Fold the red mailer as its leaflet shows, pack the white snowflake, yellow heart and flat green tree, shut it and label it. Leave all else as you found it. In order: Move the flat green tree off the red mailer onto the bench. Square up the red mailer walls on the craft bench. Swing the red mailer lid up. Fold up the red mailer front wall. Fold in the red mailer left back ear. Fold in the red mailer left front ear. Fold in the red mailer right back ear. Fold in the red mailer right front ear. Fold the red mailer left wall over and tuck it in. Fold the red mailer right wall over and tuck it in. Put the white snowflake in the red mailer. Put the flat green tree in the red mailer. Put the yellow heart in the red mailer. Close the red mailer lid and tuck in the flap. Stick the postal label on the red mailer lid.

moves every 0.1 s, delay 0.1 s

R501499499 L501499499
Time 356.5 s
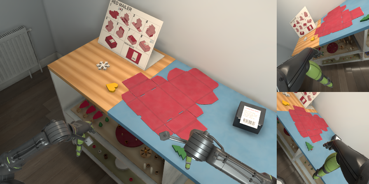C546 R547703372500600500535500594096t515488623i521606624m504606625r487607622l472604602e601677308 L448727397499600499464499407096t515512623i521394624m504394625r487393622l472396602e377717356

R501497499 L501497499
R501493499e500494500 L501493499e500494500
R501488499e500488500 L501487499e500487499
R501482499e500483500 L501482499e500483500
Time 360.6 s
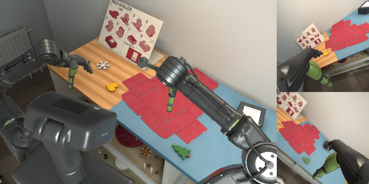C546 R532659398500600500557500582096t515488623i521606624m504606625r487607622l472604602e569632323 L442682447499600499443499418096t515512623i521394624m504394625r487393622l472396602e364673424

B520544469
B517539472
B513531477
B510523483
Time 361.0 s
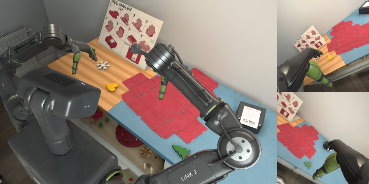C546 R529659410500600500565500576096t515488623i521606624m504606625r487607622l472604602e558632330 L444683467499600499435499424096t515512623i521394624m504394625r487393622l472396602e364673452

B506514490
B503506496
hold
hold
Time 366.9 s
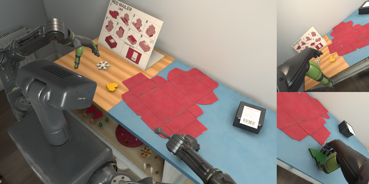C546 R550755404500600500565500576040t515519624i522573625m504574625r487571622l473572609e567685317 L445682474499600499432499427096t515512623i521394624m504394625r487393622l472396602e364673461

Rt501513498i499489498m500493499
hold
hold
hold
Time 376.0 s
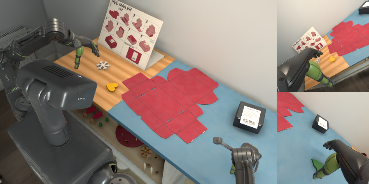C546 R601737384505600506565493576096t515489623i521605624m504606625r488607621l472604602e561675290 L445682474499600499432499427096t515512623i521394624m504394625r487393622l472396602e364673461

R475491527504486497500
R485494516503491498500
R495497505
hold
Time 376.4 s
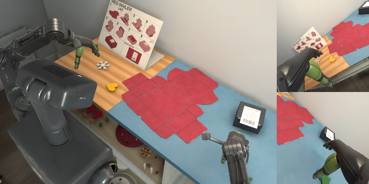C546 R593734394507599512551486585096t515489623i521605624m504606625r488607621l472604602e563675293 L445682474499600499432499427096t515512623i521394624m504394625r487393622l472396602e363673461

hold
hold
hold
hold
R499499499
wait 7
Lt501500500i500499500
Lt520488503i501493497m500496500r500499500
Lt550458495i502483492m500486497r499491497l499498499
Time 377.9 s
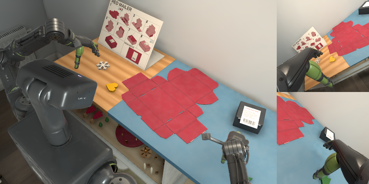C546 R593734394507599512551486585096t515489623i521605624m504606625r488607621l472604602e563675293 L445682474499600499432499427096t515512623i521394624m504394625r487393622l472396602e363673461

Lt559428477i504468479m500466488r498484494l495492495
Lt535411458i505470478m500466485r496470483l491486489
Lt495420455m500471482l490485486
Lr497485488l493490490
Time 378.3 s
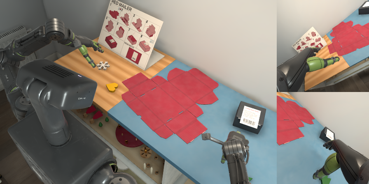C546 R593734394507599512551486585096t515489623i521605624m504606625r488607621l472604602e563675293 L445682474499600499432499427066t579447605i525368609m504363616r485376615l467389598e363673461

Lt480478488i501495494m500491492r499494494
Lt490494498m501496496r499494494l498497496
Lt495498499i500496495r499494494l499498497
Ri500498501 Ll499498497
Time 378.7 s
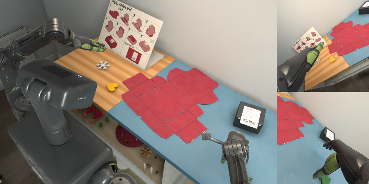C546 R593734394507599512551486585096t515489623i521605624m504606625r488607621l472604602e563675293 L445682474499600499432499427028t558397575i526362603m504347603r483358601l461379588e363673461

Rt507502501i501502500 Lr500498497
Rt536525501i502514494m500509499r500503499l500501500 Li500499498r500498497
Rt558556488i504528483m500523495r498512496l497505497 Li501496495r500498498
Rt552582468i505534476m500537485r496528486l493509493 Lr500499498
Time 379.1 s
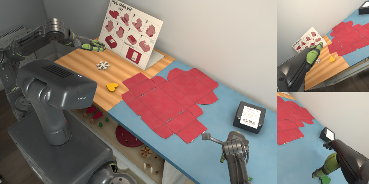C546 R593734394507599512551486585096t525493624i522608623m504608625r488607621l472604602e563675293 L445682474499600499432499427027t555396574i526361602m505347602r482356599l460380589e363673461

Rt514589453i504525479m500531484r496529483l490515487 Lr500499498
Rt486565462i502514487m500520487r497524482l491516484
Rt479536478i501504495m500510492l494511488
Rt486513492i501503496m500507493r499506493
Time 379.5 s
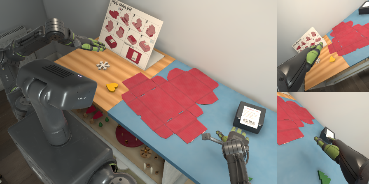C546 R593734394507599512551486585038t571590583i526640602m504646609r483638604l463617593e563675293 L445682474499600499432499427028t555396574i527360601m505347602r482355597l460380588e363673461

Rt492505499i501503496 Li500497496
R489502508500499500500t496502500i500503496 L504511505500505499500
R474508520501497500500 L511529513501512498500
R465511529501496500500t499501499i500503496 L515541520501516497500r500500501
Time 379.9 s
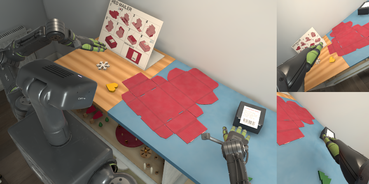C546 R591734395507599512551486585029t556603575i527641601m504653602r483644597l461620589e563675294 L446684474500600499430499429028t555396574i526360601m505347602r482355597l460380588e362673460

R462511531501497501500e507506526 L517544522501517496500
R462511530501497501500t501500500e506506529 L518543522502518496500
R462511530502496500500t501500500e505508532 L519542522502518497500
R462512530502496500500e504511532 L521542522502517497500
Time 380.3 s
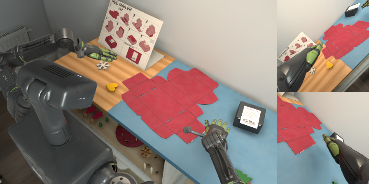C546 R575740409505599514546485587028t556604574i526641601m504653602r483644597l461620589e566678305 L454703484504600500414503449028t555396574i526360601m505347602r482355597l460379588e359676458

R463513529501496501500t501500500e502513535 L521542522502517496500
R463511530501496501500e501511535 L521541523502517496500
R463511530502496500500 L522540523501516496500
R463512529502496500500 L523540522501516497500
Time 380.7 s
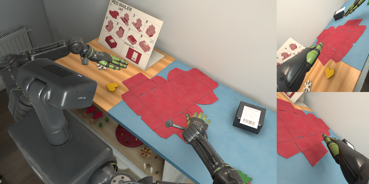C546 R558745423503599516541484590029t558603574i526641601m504653602r483644597l461620589e567683320 L464722494509600500404509474028t555396574i526360601m505347602r482355598l460379588e366683462

R463511530502496501500t498501500 L524539522502516497500
R464512530501496501500e491514539 L525539522502516497500
R463511530501496500500e489513539 L525538522502516497500
R464511528501497500500t501500500e487514536 L525536521502515497500
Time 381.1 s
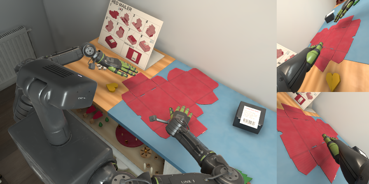C546 R541751437501598518535483592028t557604574i526641601m504653602r483644597l461620589e564690337 L474740504513599498401513498028t555396574i526360601m505347602r482355598l460379588e381695467

R466510527502497501500e485513534 L524534520502514497500
R473508522502497501500 L520527515502512498500
R486504510t499500500 L510514506
hold
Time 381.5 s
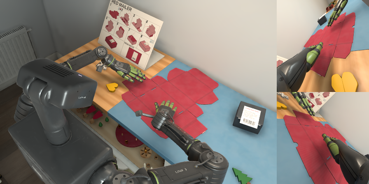C546 R527756450499598520531482593029t558603574i526641601m504653602r483644597l461620589e558695351 L485756513517598495404517520028t555396574i526360601m505347602r482355598l460379588e403704469

Rt498501500
L498498499501500500500
Rt498501500
L501499499
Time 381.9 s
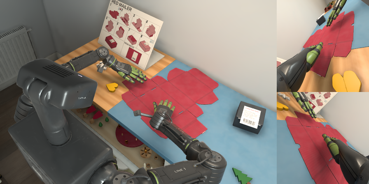C546 R526756450499598520531481593028t556604574i526641601m504653602r483644597l461620588e558696352 L485756513517599496404517521028t555396574i526360601m505347602r482355598l460379588e405704469

Rt501499500
Rt500499500
Rt501500500 L499497497l500498497
R500499498
